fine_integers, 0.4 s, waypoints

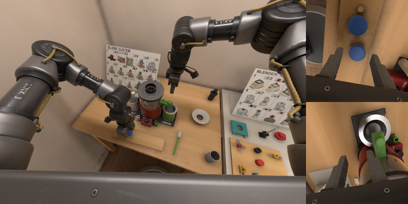R 550 -100 222, 0 0 -100, -96 29 0, 35. L 369 145 49, 0 0 -100, 95 -30 0, 50. Base. Head 1 53. Camera 124 1 668, 60 1 -80, 2 -100 0
54979,-10034,22233,-18652,25279,19,3516,36902,14509,4915,-25282,-18582,17,5013,0,0,0,184,9295

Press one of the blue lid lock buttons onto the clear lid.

55004,-10014,22223,-18654,25281,19,3516,36922,14395,3381,-25305,-18582,26,1993,2,0,-4,191,9296
